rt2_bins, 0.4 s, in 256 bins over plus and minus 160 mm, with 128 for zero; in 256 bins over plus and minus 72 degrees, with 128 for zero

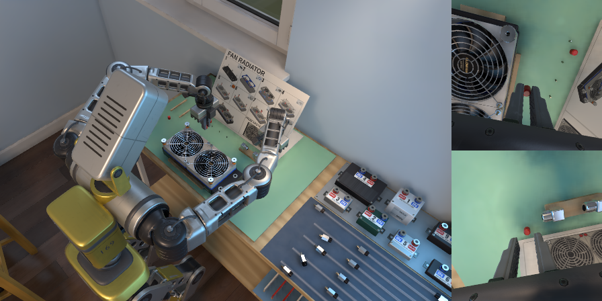R 607 -153 850, 0 0 -100, 4 100 0, 24. L 522 114 892, 1 0 -100, 100 -4 0, 11. Base. Camera -138 -571 1938, 46 41 -79, 66 -75 0

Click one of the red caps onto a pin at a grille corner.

0 128 128 128 128 128 128 200 99 94 135 128 128 128 255 128 128 128
